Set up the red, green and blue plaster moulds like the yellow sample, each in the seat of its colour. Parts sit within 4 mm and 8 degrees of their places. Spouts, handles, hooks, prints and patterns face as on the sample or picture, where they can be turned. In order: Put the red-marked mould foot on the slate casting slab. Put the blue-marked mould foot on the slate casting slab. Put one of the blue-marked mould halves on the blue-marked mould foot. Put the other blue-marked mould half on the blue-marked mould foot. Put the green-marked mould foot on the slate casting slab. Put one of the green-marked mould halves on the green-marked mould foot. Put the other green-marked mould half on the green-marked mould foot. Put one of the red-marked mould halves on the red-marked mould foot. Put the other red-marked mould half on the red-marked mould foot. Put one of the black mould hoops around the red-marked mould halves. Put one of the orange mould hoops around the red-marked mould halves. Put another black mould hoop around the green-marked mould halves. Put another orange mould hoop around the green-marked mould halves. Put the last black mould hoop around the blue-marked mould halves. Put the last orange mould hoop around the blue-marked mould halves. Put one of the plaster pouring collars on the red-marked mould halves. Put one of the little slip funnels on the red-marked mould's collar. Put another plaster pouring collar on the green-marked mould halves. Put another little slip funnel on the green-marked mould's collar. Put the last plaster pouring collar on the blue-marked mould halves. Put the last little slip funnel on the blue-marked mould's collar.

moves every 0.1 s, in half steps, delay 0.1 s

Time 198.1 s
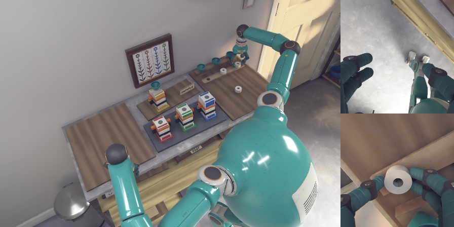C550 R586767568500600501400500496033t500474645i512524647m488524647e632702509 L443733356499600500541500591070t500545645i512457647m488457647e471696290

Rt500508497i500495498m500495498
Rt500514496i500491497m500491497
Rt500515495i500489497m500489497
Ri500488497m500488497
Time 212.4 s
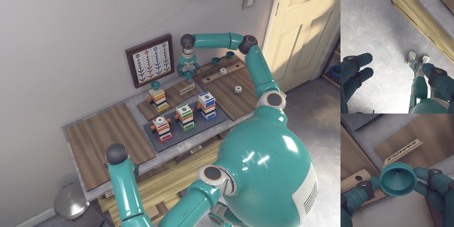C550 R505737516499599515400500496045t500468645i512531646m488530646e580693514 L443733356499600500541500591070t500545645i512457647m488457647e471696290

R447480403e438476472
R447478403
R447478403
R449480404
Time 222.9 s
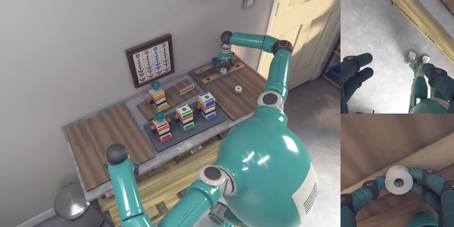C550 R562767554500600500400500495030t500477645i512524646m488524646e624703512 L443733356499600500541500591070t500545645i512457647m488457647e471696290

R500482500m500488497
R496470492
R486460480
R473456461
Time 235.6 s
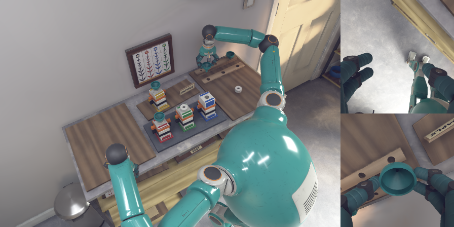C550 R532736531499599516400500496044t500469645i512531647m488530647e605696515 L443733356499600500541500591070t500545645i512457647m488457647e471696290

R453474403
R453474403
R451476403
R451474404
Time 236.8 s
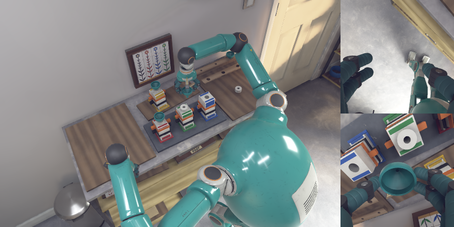C550 R502722468500599515400500496044t500469645i512531647m488530647e560681500 L443733356499600500541500591070t500545645i512457647m488457647e471696290

R484524467
R493526485e491504497
R497522497e499504502
R500512500
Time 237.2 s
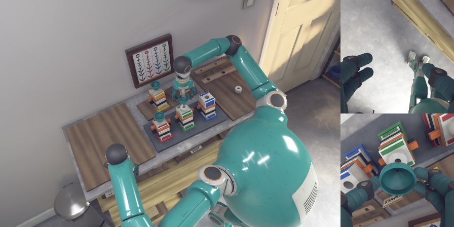C550 R499726462500599515400500496044t500469645i512531647m488530647e557682499 L443733356499600500541500591070t500545645i512457647m488457647e471696290

R501506503
hold
R500500500
hold
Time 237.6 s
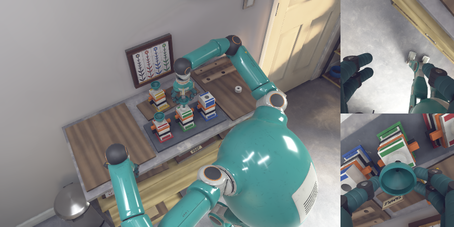C550 R499728462499599514400500496044t500469645i512531647m488530647e557682499 L443733356499600500541500591070t500545645i512457647m488457647e471696290

R498502499
R497506501497498501500
R499508502
R500506500
R501504498
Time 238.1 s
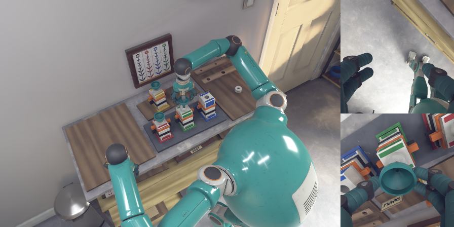C550 R498729462499599513400499495044t500469645i512531647m488530647e557683500 L443733356499600500541500591070t500545645i512457647m488457647e471696290

R500504500
R500504500
hold
R500502500
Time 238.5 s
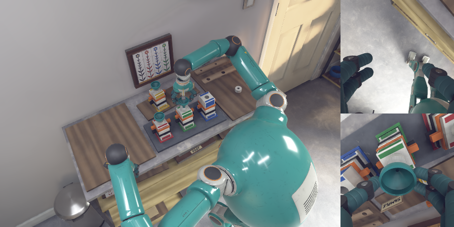C550 R498730462499599513400499495044t500469645i512531647m488530647e557683500 L443733356499600500541500591070t500545645i512457647m488457647e471696290

hold
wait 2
R503504499
R503510499
R500514500
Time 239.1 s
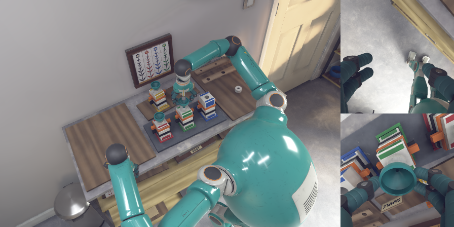C550 R499731462499599513400499495044t500469645i512531647m488530647e557683500 L443733356499600500541500591070t500545645i512457647m488457647e471696290

R500516500
R500514500
R500510500
R500506500
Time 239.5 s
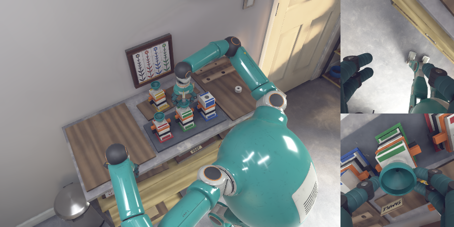C550 R499734462499599513400499495044t500469645i512531647m488530647e557685501 L443733356499600500541500591070t500545645i512457647m488457647e471696290

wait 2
Rt500506499i500495499m500496499
Rt500501500i500499500m500500501
Rt500499500i500502500m500502500
Rt500497500i500503500m500503500
Rt500496500i500504500m500504500
Rt500492500i500507500m500508500
Rt500494500
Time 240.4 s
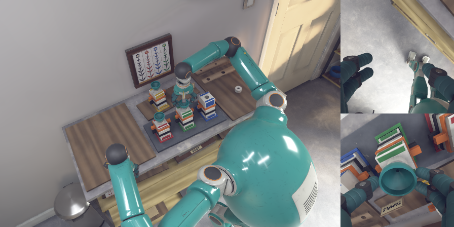C550 R499735462499599513400499495052t500465645i512535647m488533647e557685501 L443733356499600500541500591070t500545645i512457647m488457647e471696290

Ri500504500
hold
hold
R500490500
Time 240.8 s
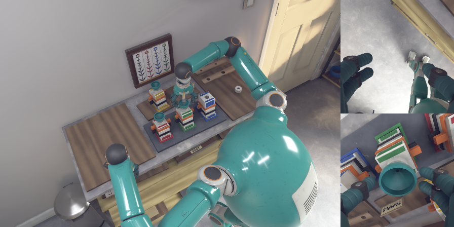C550 R499735462499599513400499495062t500460645i512539647m488539647e557685501 L443733356499600500541500591070t500545645i512457647m488457647e471696290

R501472503
R510462508
R523464514
R536476523
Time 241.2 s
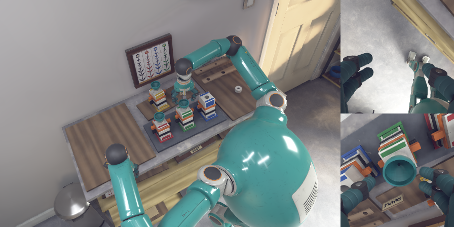C550 R500729463499599513400499495062t500460645i512539647m488539647e558683501 L443733356499600500541500591070t500545645i512457647m488457647e471696290

R550486532498502499500e555494524
R564496541496502499500e572502531
R574504549e585510536
R583512554496500499500e595520537
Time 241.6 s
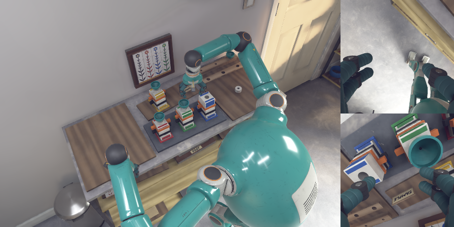C550 R512726470499599512400499496062t500460645i512539647m488539647e570683506 L443733356499600500541500591070t500545645i512457647m488457647e471696290

R586518557496500499500e603522532
R588524558496500499500
R588526558496500499500
R588526558496500499500
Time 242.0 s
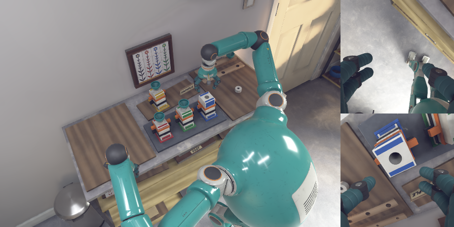C550 R531731483499600509400499496062t500460645i512539647m488539647e592687513 L443733356499600500541500591070t500545645i512457647m488457647e471696290

R587526556496500499500
R587528556496500499500
R586528557496500499500
R586530557496500499500
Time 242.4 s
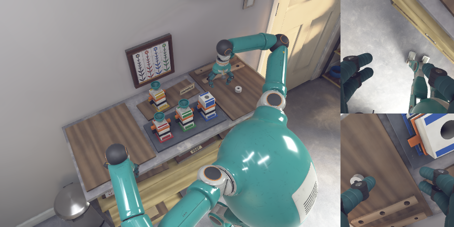C550 R549737495499600506400499495062t500460645i512539647m488539647e617694512 L443733356499600500541500591070t500545645i512457647m488457647e471696290

R583534554496500499500
R576536550
R569538545498500499500
R558542539498500499500e556512462
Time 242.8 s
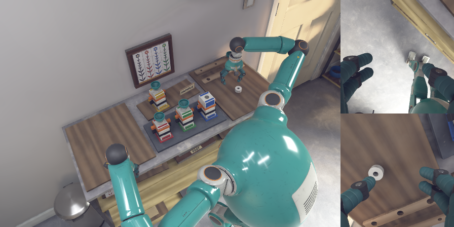C550 R568745507499600503400500495062t500460645i512539647m488539647e642698501 L443733356499600500541500591070t500545645i512457647m488457647e471696290

R550544534498500499500
R539546526498500499500
R531548519
R521548514
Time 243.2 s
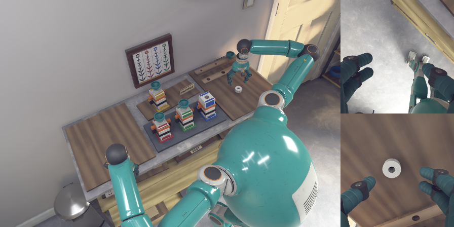C550 R576754513500600501400500495062t500460645i512539647m488539647e648699496 L443733356499600500541500591070t500545645i512457647m488457647e471696290

R510544508
R503534503
hold
R500504500
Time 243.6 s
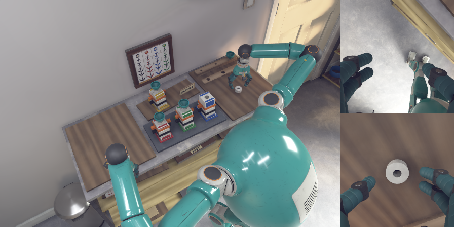C550 R578762514500600501400500495062t500460645i512539647m488539647e650699494 L443733356499600500541500591070t500545645i512457647m488457647e471696290

hold
hold
R501514498498500499500t500505500i500495500m500495500
R501528498
R501530498t500501500i500499500m500499500
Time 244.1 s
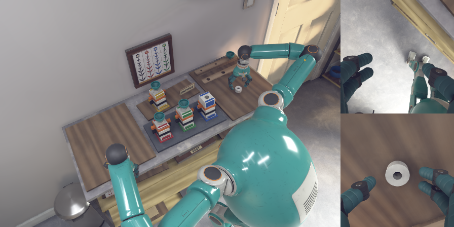C550 R579764514500600500400500495059t500462645i512538647m488538647e650699494 L443733356499600500541500591070t500545645i512457647m488457647e471696290

R501522498t500505499i500496499m500496499
R502512501t500501500i500499500m500499500
Rt500505500i500496500m500496500
R500500500t500499500i500499500m500499500
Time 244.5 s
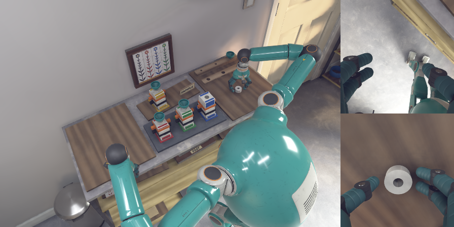C550 R579768514500600500400500495052t500465645i512534646m488534647e650699494 L443733356499600500541500591070t500545645i512457647m488457647e471696290

Rt500499500
Rt500504500i500496500m500496500
Rt500504500i500495500m500495500
Rt500505500
Rt500505500i500495500m500495500
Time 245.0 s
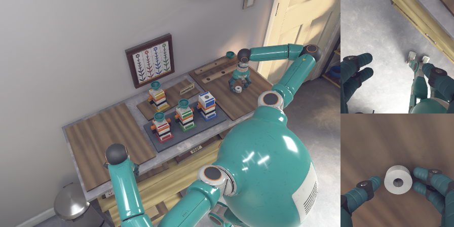C550 R579768514500600500400500495044t500469645i512530646m488530647e650699494 L443733356499600500541500591070t500545645i512457647m488457647e471696290

Ri500495500m500495500
Rt500504500i500495500m500495500
Rt500504500i500495500m500495500
Rt500504500i500495500m500495500
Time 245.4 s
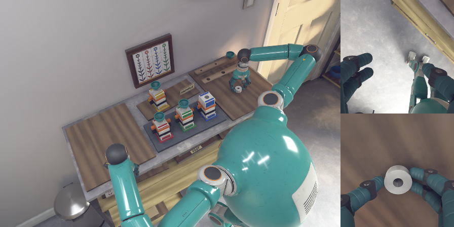C550 R579768514500600500400500495034t500474645i512525646m488525647e650699494 L443733356499600500541500591070t500545645i512457647m488457647e471696290

Rt500499500i500495500m500495500
Rt500505499i500497499m500497499
Rt500511497i500493498m500493498
Rt500517494i500491496m500490496
Ri500490497
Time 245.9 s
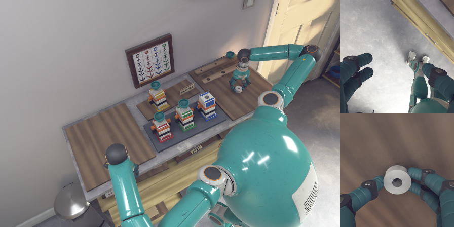C550 R579768514500600500400500495030t500475645i512522647m488522647e650699494 L443733356499600500541500591070t500545645i512457647m488457647e471696290

Rt500516495i500488497m500488497
R500496500i500488497m500488497
R500488500
R498476499
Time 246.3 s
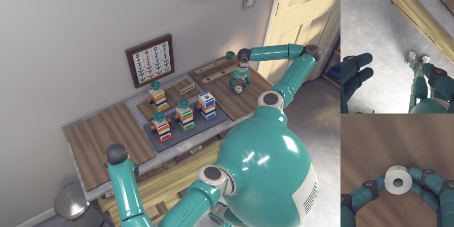C550 R579768514500600500400500495029t500476645i512523647m488523647e650699494 L443733356499600500541500591070t500545645i512457647m488457647e471696290

R493468495
R484462490
R473458480
R459454471
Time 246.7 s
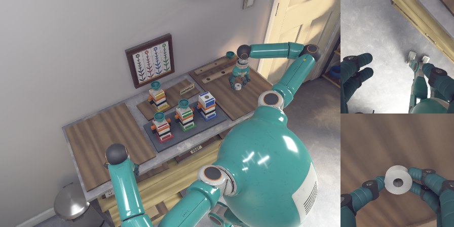C550 R576759511500600500400500495029t500476645i512523647m488523647e648699496 L443733356499600500541500591070t500545645i512457647m488457647e471696290

R446448460
R436446452
R431446448
R427448447
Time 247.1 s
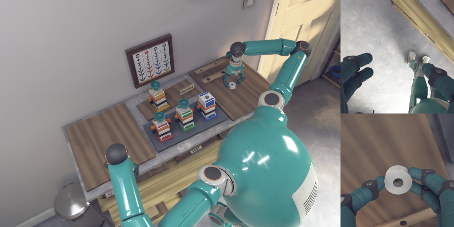C550 R565749503500600501400500495029t500476645i512523647m488523647e641698502 L443733356499600500541500591070t500545645i512457647m488457647e471696290

R425450446e413484542
R426452445e408476534
R426454445
R425460446
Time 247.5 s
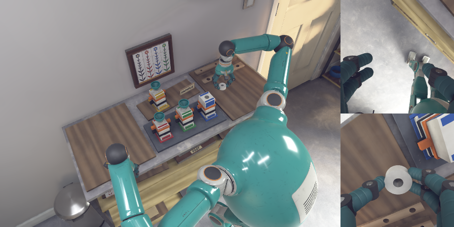C550 R549739492500600501400500495029t500476645i512523647m488523647e622695511 L443733356499600500541500591070t500545645i512457647m488457647e471696290

R432466451
R439472456
R450482461
R460494469
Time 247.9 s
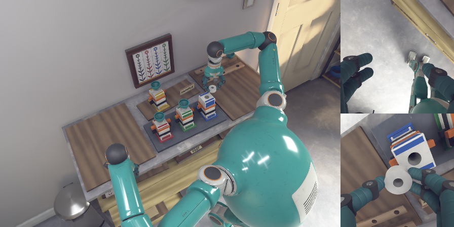C550 R535732481500600501400500495029t500476645i512523647m488523647e602690513 L443733356499600500541500591070t500545645i512457647m488457647e471696290

R471508479
R483516488
R494522494e496502501
R499522497e504502501
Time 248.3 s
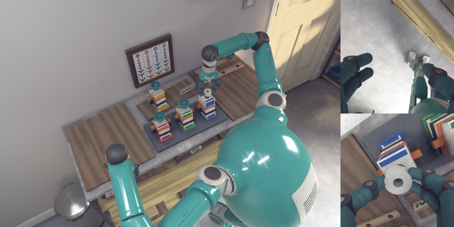C550 R530733477500600501400500495029t500476645i512523647m488523647e593689513 L443733356499600500541500591070t500545645i512457647m488457647e471696290

hold
R499504502
hold
R500500500
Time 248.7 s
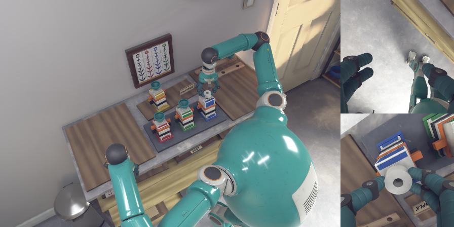C550 R529736477500600501400500495029t500476645i512523647m488523647e593690513 L443733356499600500541500591070t500545645i512457647m488457647e471696290

hold
R498502499499500502500
R497506501499500504500
R497508501
R499506502
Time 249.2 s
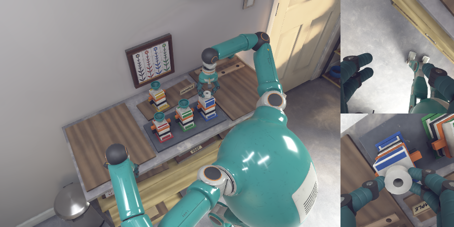C550 R529737477499600500400499495029t500476645i512523647m488523647e594690514 L443733356499600500541500591070t500545645i512457647m488457647e471696290

R500506500
R500508500
R500508500
R500506500
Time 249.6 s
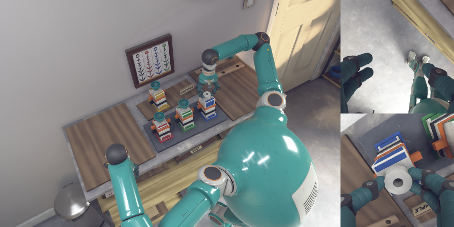C550 R529738477498600500400498495029t500476645i512523647m488523647e594691514 L443733356499600500541500591070t500545645i512457647m488457647e471696290

R500506500
R500506500
hold
hold
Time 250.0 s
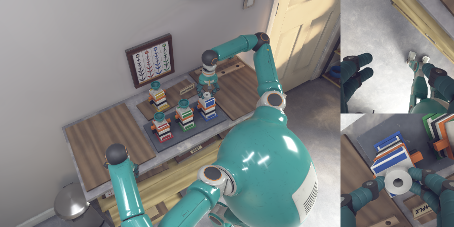C550 R529739477498600500400498495030t500475645i512523647m488523647e594691514 L443733356499600500541500591070t500545645i512457647m488457647e471696290

Rt500507498i500493498m500493498
Rt500499500i500499500m500499500
Rt500499500i500502500m500502500
Rt500498500i500503500m500503500
Rt500497500i500504500m500504500
Rt500492500i500509500m500509500
Rt500485500i500515500m500515500
hold
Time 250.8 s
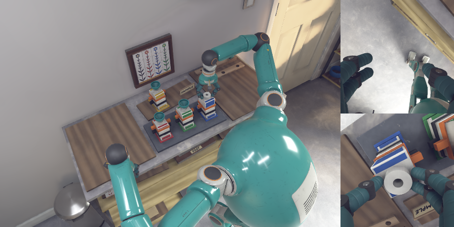C550 R529739477498600500400498495043t500469645i512529647m488529647e594691514 L443733356499600500541500591070t500545645i512457647m488457647e471696290

Rt500492500
hold
hold
hold
R501490503
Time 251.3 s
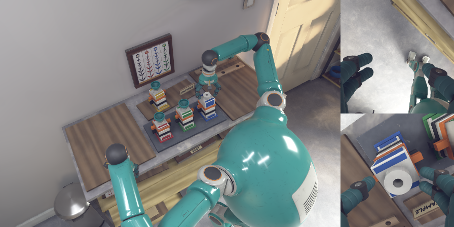C550 R529739477498600500400498495064t500459645i512540647m488540647e594691514 L443733356499600500541500591070t500545645i512457647m488457647e471696290

R502474505
R507466517
R515470537
R528480560
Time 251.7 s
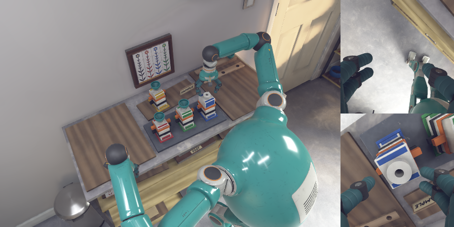C550 R531733481498600500400498495064t500459645i512540647m488540647e597690514 L443733356499600500541500591070t500545645i512457647m488457647e471696290

R537490583503500499500
R543498595504500499500
R545504601506500500500e570512493
R545508601e563510490
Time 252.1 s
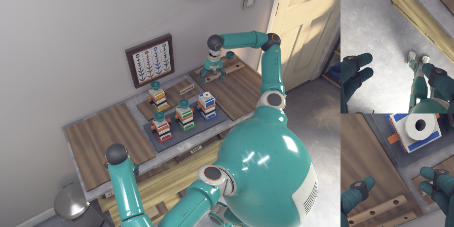C550 R538732498498600501400498495064t500459645i512540647m488540647e607693514 L443733356499600500541500591070t500545645i512457647m488457647e471696290

R545510602504500499500
R545512602507500498500
R547514603
R545514601506502500500
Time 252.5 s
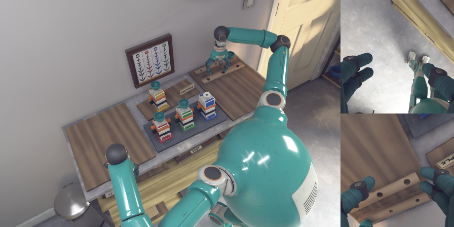C550 R548734520499600505400499495064t500459645i512540647m488540647e619696512 L443733356499600500541500591070t500545645i512457647m488457647e471696290

R545514601
R545512601506500500500
R545512601
R545512601506500500500
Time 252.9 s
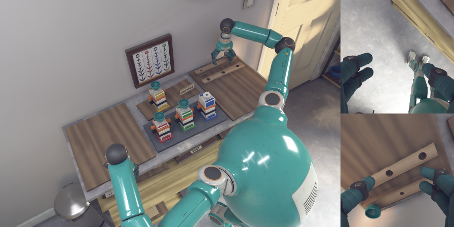C550 R557737542499600508400499496064t500459645i512540647m488540647e625698510 L443733356499600500541500591070t500545645i512457647m488457647e471696290

R545514601507500498500
R544516600
R544520600504500499500
R541526595506500500500e480502508
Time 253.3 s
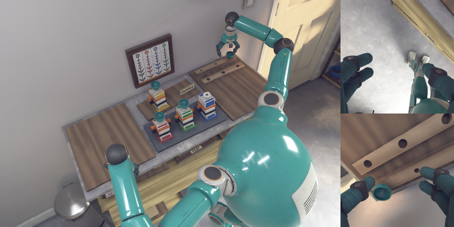C550 R567740564499599510400499496064t500459645i512540647m488540647e624699511 L443733356499600500541500591070t500545645i512457647m488457647e471696290

R538530585506500500500
R531532570
R525540557504500499500
R516542539
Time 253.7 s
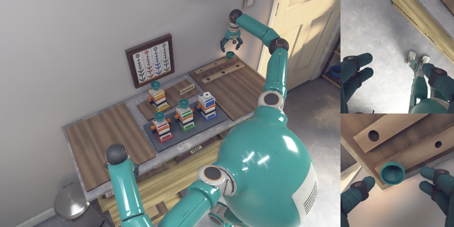C550 R575747581499599512400499496064t500459645i512540647m488540647e619701513 L443733356499600500541500591070t500545645i512457647m488457647e471696290

R509542522
R503532510
R501516503
hold
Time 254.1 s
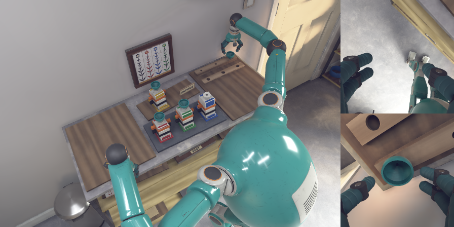C550 R577755586499599514400500496064t500459645i512540647m488540647e617704515 L443733356499600500541500591070t500545645i512457647m488457647e471696290

hold
hold
R498512499503500499500
R498524499503498499500
R498528499
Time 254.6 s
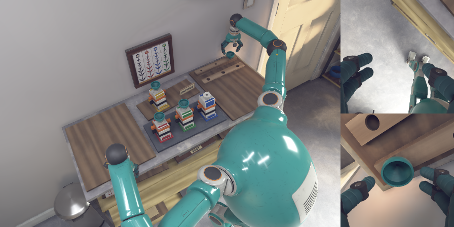C550 R576756585499599515400500496064t500459645i512540647m488540647e618704515 L443733356499600500541500591070t500545645i512457647m488457647e471696290

R498520499
R500512500
hold
R500500500
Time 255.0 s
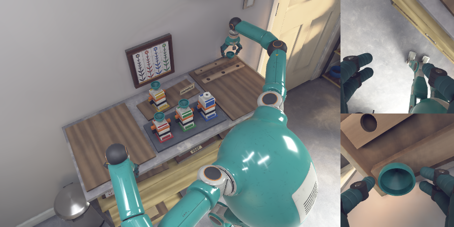C550 R576760585499599515400500495064t500459645i512540647m488540647e618705515 L443733356499600500541500591070t500545645i512457647m488457647e471696290

hold
Rt500504500i500496500m500496500
Rt500505500i500495500m500495500
Rt500505500i500495500m500495500
Rt500505500i500495500m500495500
